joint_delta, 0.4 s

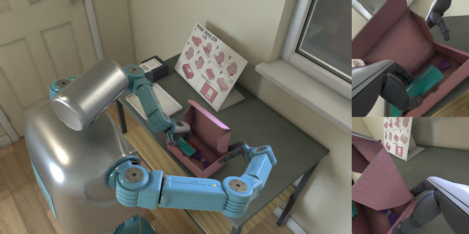R joints 87 44 -102 66 140 -57 -5, 531 -187 80, -57 55 -62, 82 46 -35, 89, tips 15 -5 124, 21 98 126, 4 99 125. L joints 84 6 -92 114 40 -104 104, 412 -40 112, -1 1 -100, -100 -3 1, 38, tips 16 -20 124, 22 -72 125, 4 -73 125. Torso joints 278. Base. Camera -104 -682 1173, 41 54 -74, 79 -61 0

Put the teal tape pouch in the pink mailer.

R499500500499500500499500t500501501i500503499m500500500 L490440486372478560471485t501491498i500506499m500502500 B500500500
